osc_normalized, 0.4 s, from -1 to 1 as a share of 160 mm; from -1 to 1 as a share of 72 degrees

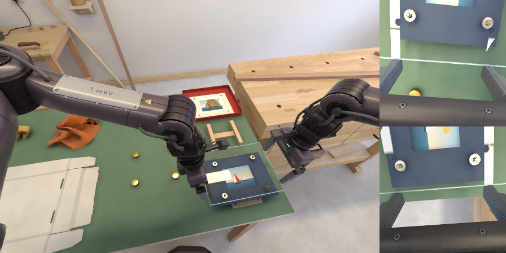R 426 -268 73, -4 21 -98, 97 22 1, 110. L 369 -22 71, 4 -20 -98, -98 -22 0, 110. Base. Head 2 50. Camera 132 -1 603, 64 3 -77, 4 -100 0

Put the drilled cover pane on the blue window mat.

[-0.009, -0.068, -0.054, 0.000, 0.000, 0.000, -1.00, -0.013, -0.062, -0.058, 0.000, 0.000, 0.000, -1.00, 0.000, 0.000, 0.000, 0.000, 0.000]
